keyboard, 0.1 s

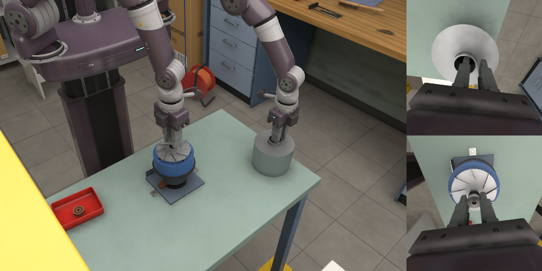R -79 701 778, -1 100 0, 73 1 -69, 26. L 262 774 880, 0 100 0, 77 0 64, 21. Base. Camera 886, 1 66 75, 100 -2 0

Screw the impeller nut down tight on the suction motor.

R> e12 x25
